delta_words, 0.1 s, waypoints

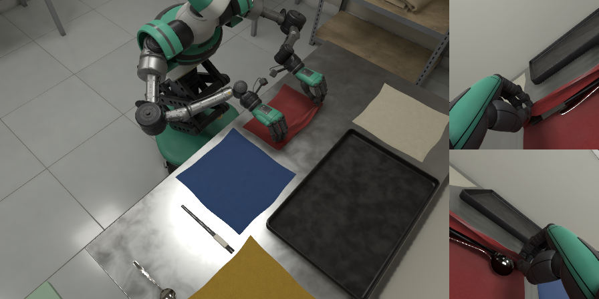R 204 999 761, 38 85 -36, 63 -52 -57, 0, tips 15 43 122, 18 57 125, 3 56 124, -13 50 122, -28 53 109. L 357 999 926, 37 85 -37, -62 52 58, 0, tips 18 -48 121, 25 -59 126, 5 -53 124, -12 -50 122, -28 -53 110. Base. Camera 1042, 0 82 57, 100 0 0

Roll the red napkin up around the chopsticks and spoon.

R left 6 down 4 away 4 tipnear 1 tipright 1t505526487i501481492m501492496r500501500l500501500 L left 5 down 4 away 6 tipnear 1 tipright 1t501476486i495521491m500506497r500499500l500500500 B500500500
